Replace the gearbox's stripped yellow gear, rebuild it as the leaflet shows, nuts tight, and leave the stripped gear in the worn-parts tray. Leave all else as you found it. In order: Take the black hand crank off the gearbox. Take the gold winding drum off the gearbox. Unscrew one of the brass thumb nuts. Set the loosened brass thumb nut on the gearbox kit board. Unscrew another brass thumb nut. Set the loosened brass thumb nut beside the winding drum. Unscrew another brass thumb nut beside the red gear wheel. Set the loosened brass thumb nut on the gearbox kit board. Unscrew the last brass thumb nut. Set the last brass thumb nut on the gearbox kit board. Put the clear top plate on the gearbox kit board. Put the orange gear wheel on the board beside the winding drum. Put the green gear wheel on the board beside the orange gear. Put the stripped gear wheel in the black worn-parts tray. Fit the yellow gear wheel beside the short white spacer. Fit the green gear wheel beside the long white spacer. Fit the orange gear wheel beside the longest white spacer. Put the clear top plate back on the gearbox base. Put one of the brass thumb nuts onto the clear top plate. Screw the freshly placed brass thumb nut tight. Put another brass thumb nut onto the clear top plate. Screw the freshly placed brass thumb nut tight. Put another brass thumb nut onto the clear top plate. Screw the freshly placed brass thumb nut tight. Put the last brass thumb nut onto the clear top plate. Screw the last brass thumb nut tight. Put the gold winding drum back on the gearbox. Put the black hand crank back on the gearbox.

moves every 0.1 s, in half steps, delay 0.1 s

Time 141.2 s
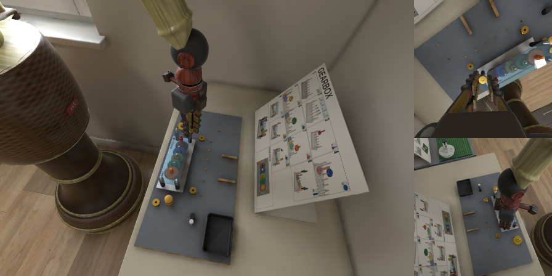C555 R495628347500600500456500410021e435473356

R497496500501380499500
R497496500501380501500
R497496500501382501500
R497496500500382500514
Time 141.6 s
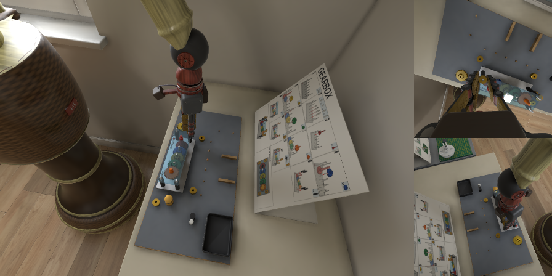C555 R495628347500600500543500410021e435473356

R496496498501382499508
R496496498500398500500
R496496498500480500500
R499496501500570500500
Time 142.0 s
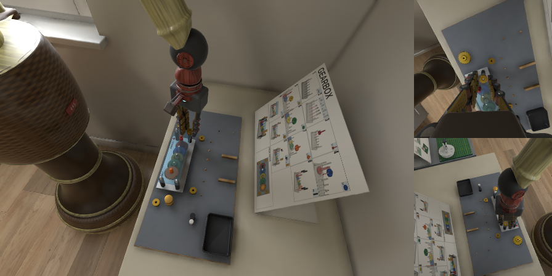C555 R494628347500600500586500449033e434472356

R500496500500612500500
R499496499500618500500
R497498497500618500500
R497498500500618500500
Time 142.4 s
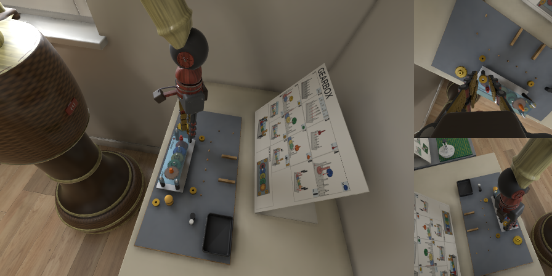C555 R494628347500600500517500401029e434472356

R497496500500618500500
R497496500500620500500
R499496499499620501500
R499498499499618501500
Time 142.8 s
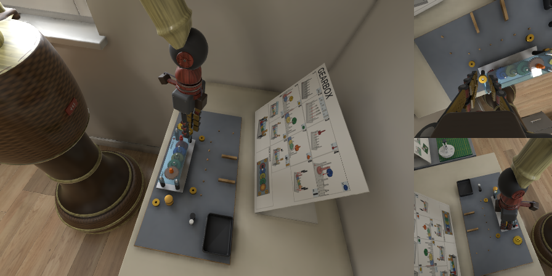C555 R494628347500600500433500426029e434472356

R499498499500618500500
R497496500499618499500
R497494500499618499500
R497496500500618500500
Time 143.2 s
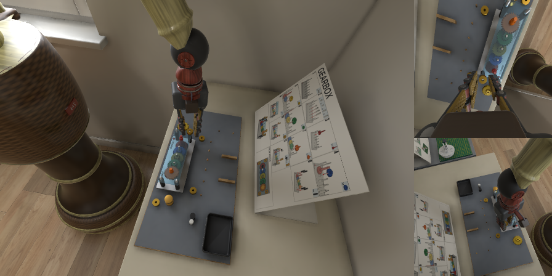C555 R494628347500600500400500505029e434472357

R499498499500618500500
R499498499500620500489
R499496499499620499500
R497496500499610499500
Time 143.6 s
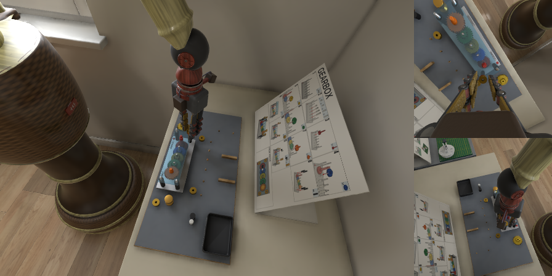C555 R495628347500600500442500582029e434472356

R497496500500568500500
R497498500500524500500
hold
hold
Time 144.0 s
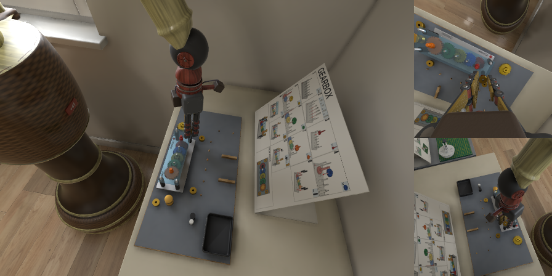C555 R494628347500600500470500595021e434472356

hold
hold
R499496499500450500496
R499496499500400500500
R499496499501382499500
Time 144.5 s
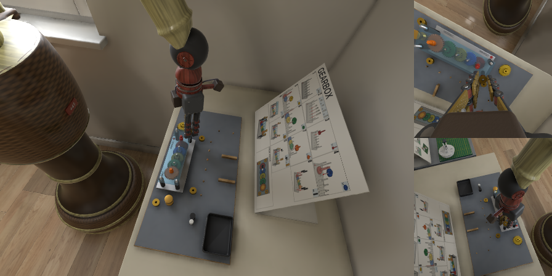C555 R494628347500600500446500584021e434472357

R499496499503382500500
R499496499501382501500
R497496500500382500500
R497496500501382499500
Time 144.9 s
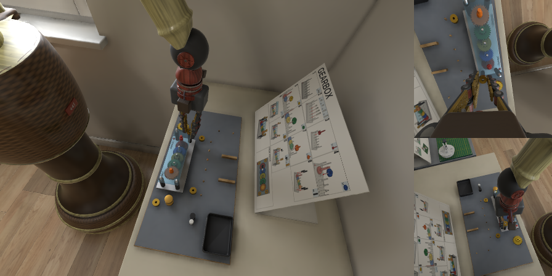C555 R494628347500600500401500511021e434472356

R497496500501382499500
R497496500500382500500
R497496500500380500500
R497496500501380501500
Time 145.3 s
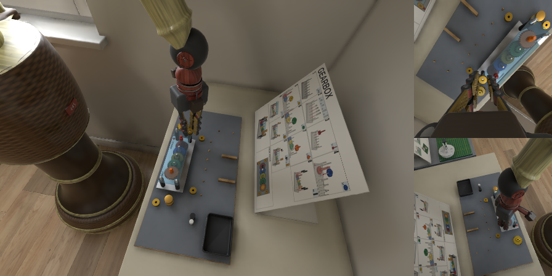C555 R495628347500600499429500429021e434472356

R497496500501382501500
R497496500501382501500
R496496501501382499500
R496496501501382499500
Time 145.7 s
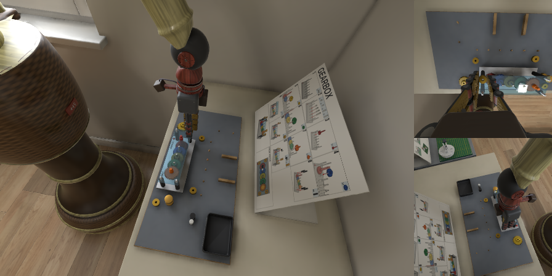C555 R495628347500600500511500401021e434472356

R494496500501380501515
R496496498500380503508
R496496498500398500500
R496496498500482500500
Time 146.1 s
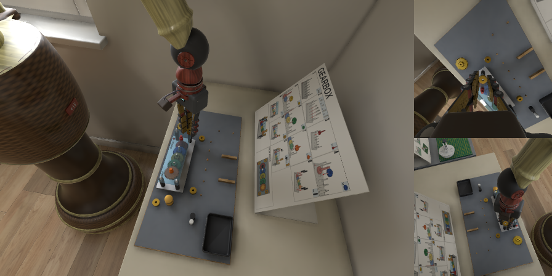C555 R495628347500600500584500446022e434472356

R497496500500570500500
R499498499500610500500
R499498499500618500500
R499498499500620500500
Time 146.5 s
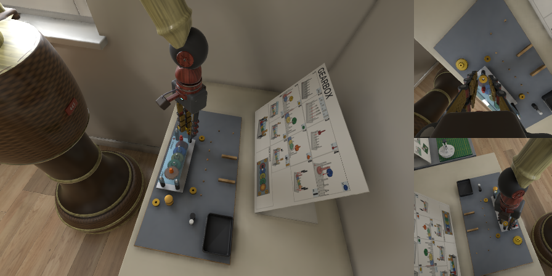C555 R494628347500600500549500413029e434472356

R497496500499620501500
R497496500499618501500
R499496499500618500500
R499498499499618499500
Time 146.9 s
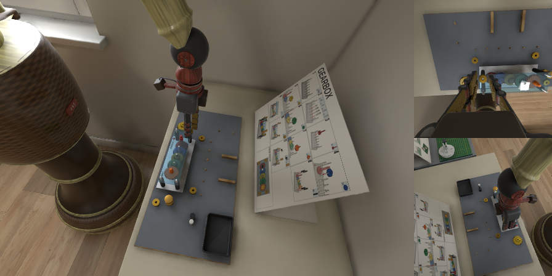C555 R494627347499600500462500408029e434472356

R499498499499618499500
R497496500500618500500
R497496500500620500500
R497496500500620500500
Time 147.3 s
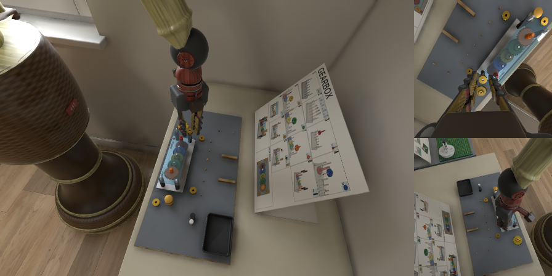C555 R494627347500600500404500472029e434472356

R497498500500618500500
R499496499500618500500
R499496499499618499489
R499496499499618499500
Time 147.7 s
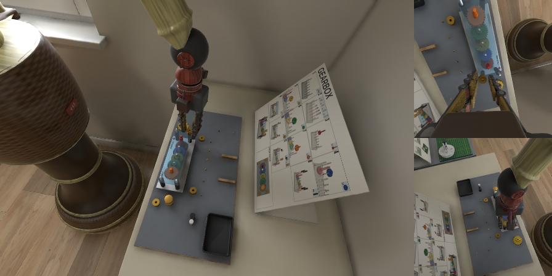C555 R495627347500600500418500558029e434472356

R497498500500602500500
R497498500500520500500
R497498500500430500500
R497496500500388500500
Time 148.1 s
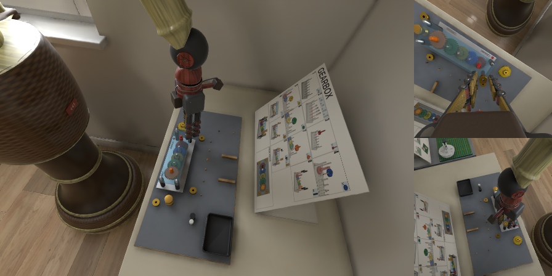C555 R494628347500600500446500584025e434472356

R497496500500382500500
R499496499501382501500
R497496500501382501500
R497496500501382499496
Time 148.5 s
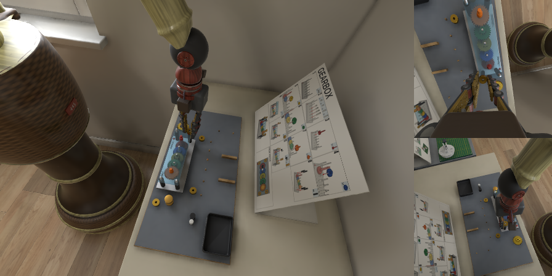C555 R494628347499600500401499511021e435472356

R497496500501382499500
R497496500501382501500
R497496500501380501500
R497496500501380499500
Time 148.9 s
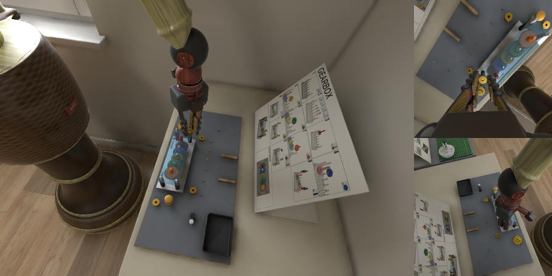C555 R495628347500600500429500429020e434472356

R497496500501382499500
R497496500500382500500
R497496500501382501500
R497496500501382501500
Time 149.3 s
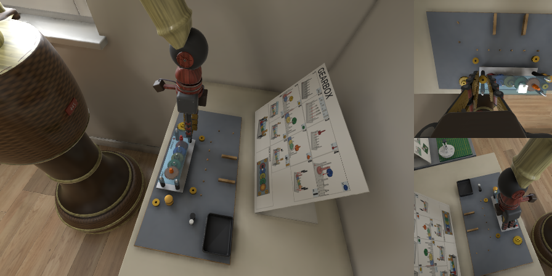C555 R495628347500600500511500401020e434472356

R497496500500380500515
R497496500500380500508
R496496498500398500500
R496496498500482500500
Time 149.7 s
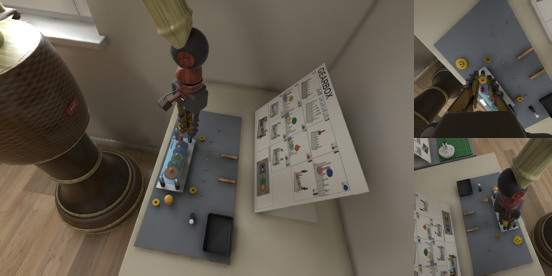C555 R495628347500600500584500446020e434472357

R497496500500570500500
R499496499500610500500
R499496499500618500500
R499498499500620500500
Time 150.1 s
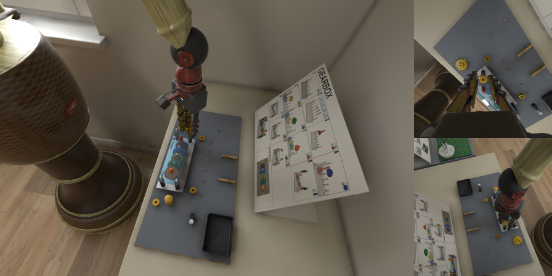C555 R494627347500600500549500413028e434472356

R499498499500620500500
R497496500500618500500
R497496500500618500500
R497496500500618500500
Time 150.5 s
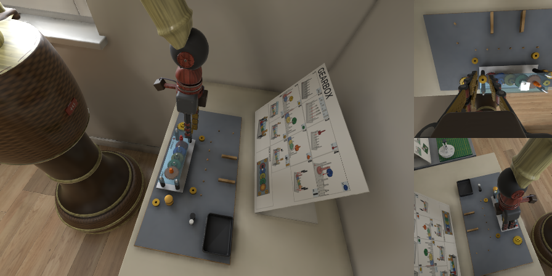C555 R494627347500600500462500408028e434472356

R499496499500618500500
R499496499499618501500
R497498500499618501500
R497498500499618499500
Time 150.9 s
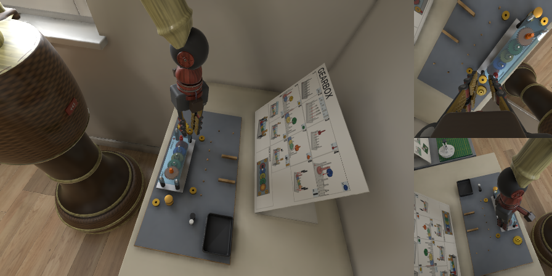C555 R494627347499600500404499472028e434472356

R499496499499620499500
R499496499500620500500
R497496500500618500489
R497498500500618500500
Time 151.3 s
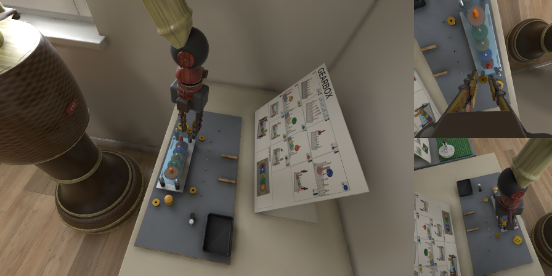C555 R494627347500600500418500558028e434472356

R497496500500610500500
R497496500500568500500
R499496499499524499500
hold
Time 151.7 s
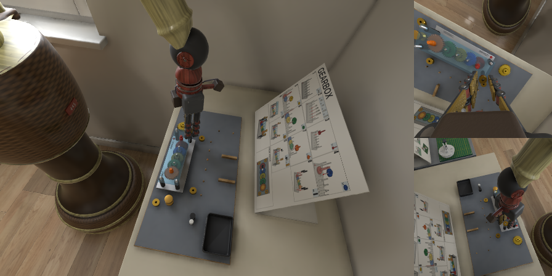C555 R494627347500600500469500595022e434472356

hold
hold
R499498499500500500496
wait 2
R499498499500450500500
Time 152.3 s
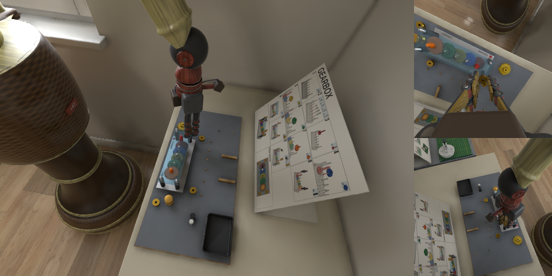C555 R494627347500600500469500595021e434472356

R499498499500400500500
R499498499500382500500
R499498499503382500500
R499498499503382500500
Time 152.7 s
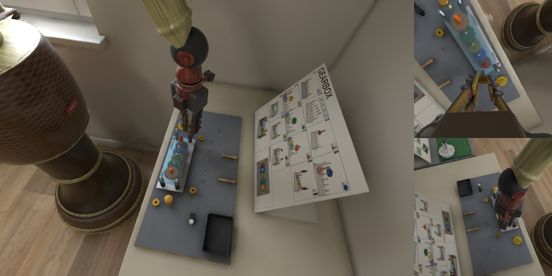C555 R494627347500600500410500543021e434472356

R497498500500382500500
R497498500500382500500
R497498500501382499500
R497498500503380500500
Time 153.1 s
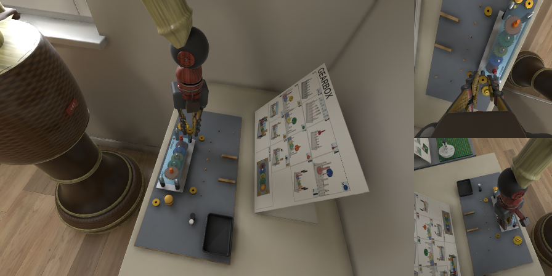C555 R495627347500600500410500457021e434472356

R497498500500380500500
R497498500500382500500
R497498500500382500500
R497498500501382501500
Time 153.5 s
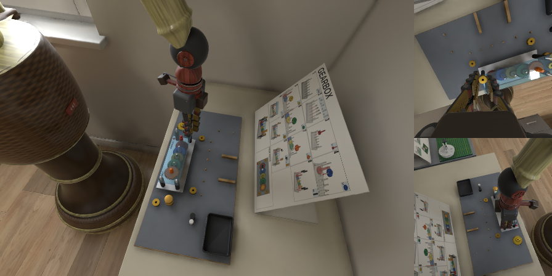C555 R495627347500600500478500402021e434472356

R497498500501382501500
R496498498500382500500
R494498500501380499514
R496498498500380500508
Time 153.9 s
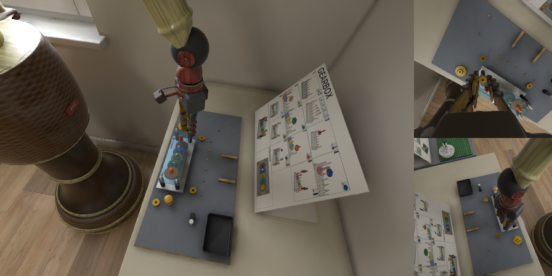C555 R495627347500600500562500422021e434472356

R496498498500398500500
R497496500500482500500
R499496499500570500500
R499496499500610500500
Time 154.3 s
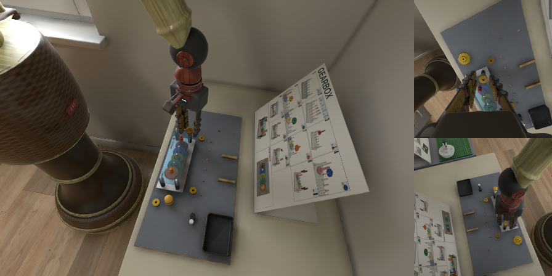C555 R494627347500600500575500433033e434472356

R499496499500618500500
R497496500500620500500
R497496500500620500500
R497498500500618500500
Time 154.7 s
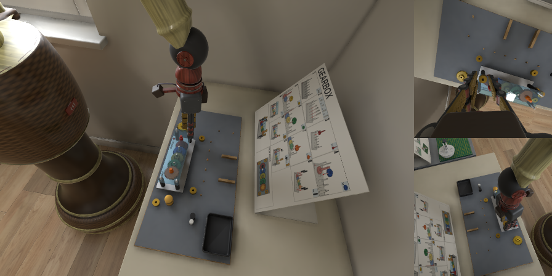C555 R494627347500600500494500400029e434472356

R499498499499618501500
R499496499499618501500
R499496499500618500500
R497496500499618499500
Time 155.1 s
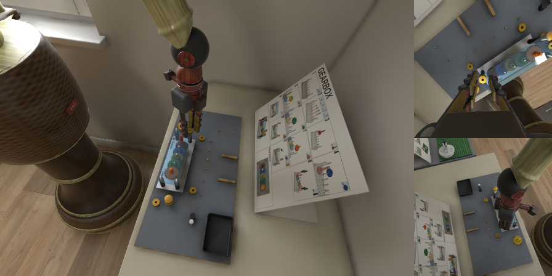C555 R495627347500600500419500442029e434472356

R497496500499620499489
R497496500500620500500
R497498500500602500500
R499498499500518500500
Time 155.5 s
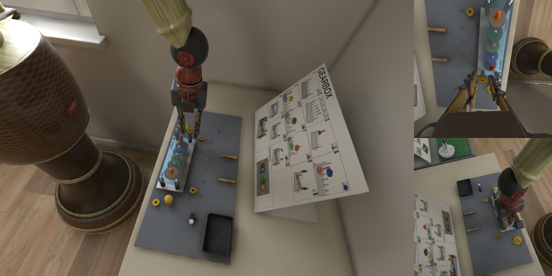C555 R494627347500600500403500523023e434472356

R499496499500430500491
R499496499501390499500
R497496500501380499500
R497496500500380500492
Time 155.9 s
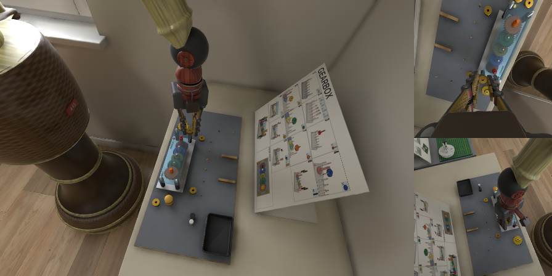C555 R494627347500600500410500457020e434472356

R497496500500382500500
R499496499500382500500
R499498499501382501500
R497498500501382501500
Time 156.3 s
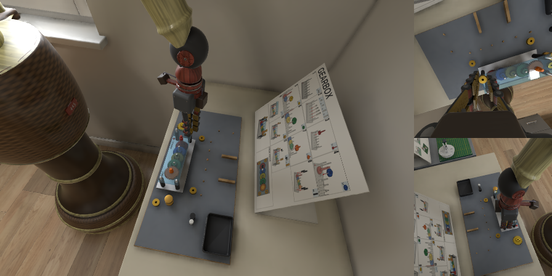C555 R495627347500600500478500403020e434472357

R497498500501380499500
R497496500501380499500
R497496500500382500500
R497496500500382500500
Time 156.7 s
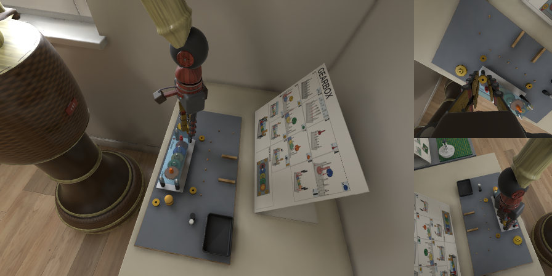C555 R495627347500600500562500422020e434472357

R497498500501390501500
R496498498501432501500
R496496498500476500500
hold
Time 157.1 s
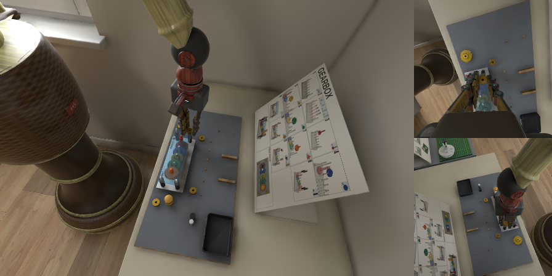C555 R495627347500600500593500464020e434472356

R497496500500500500500
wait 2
R497496500
R497494500
R496492498
hold
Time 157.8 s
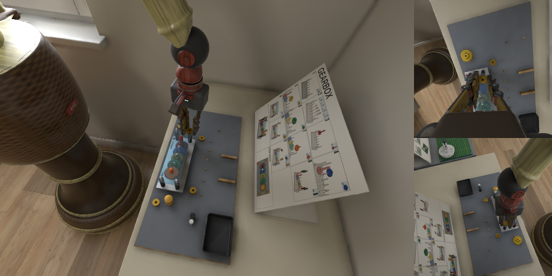C555 R495627347500600500593500464020e434472357

R497496500
hold
R497496500
R497488500
R497476500
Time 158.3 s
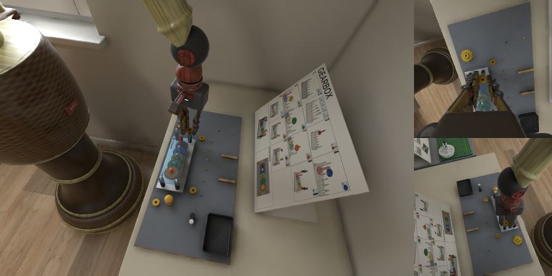C555 R495626347500600500593500464020e434471357

R497460497500502500500
R499452496500508500500
R506460489500534500500
R512478481500564500500
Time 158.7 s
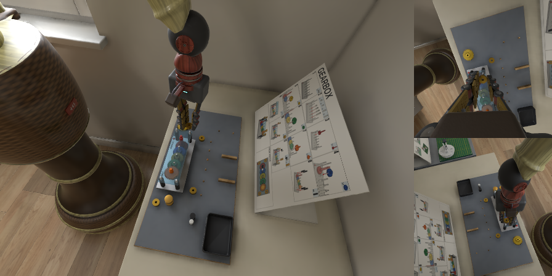C555 R495618346500600500589500454020e430466357

R520492469500586500500
R526502458500600500500
R527516452500604500500
R524528452499604499500
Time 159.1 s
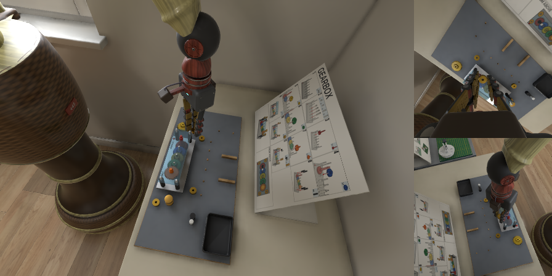C555 R500619338499600500536501407020e433470352

R519544461499598499500
R513556472499584499500
R505566485499554499500
R502566493499524499500
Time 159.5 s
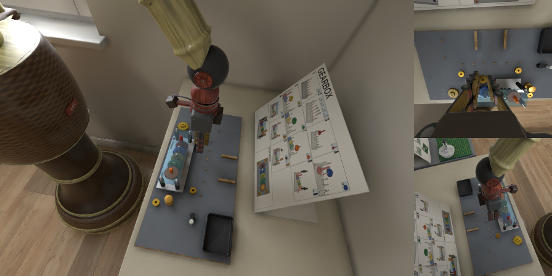C555 R504631332499600500477500403020e439480347

R497560500499508499500
R497548503
R499530501
R497516500
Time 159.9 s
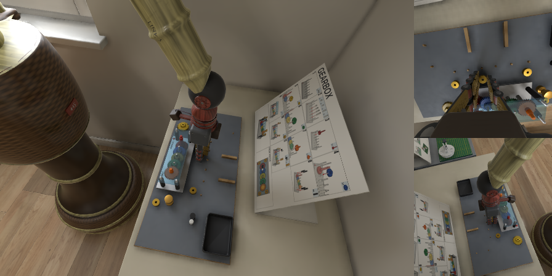C555 R504643332500600500473500404020e443489346

R497506500
hold
hold
R499498501500500500514
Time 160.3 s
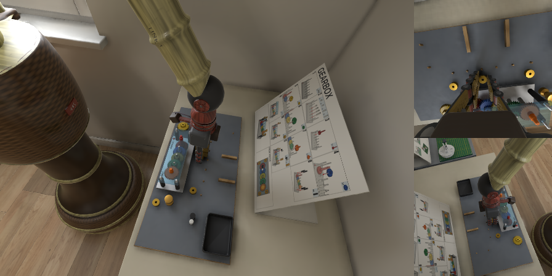C555 R504644331500600500474500404020e443490346

R499498501500500500508
hold
hold
hold
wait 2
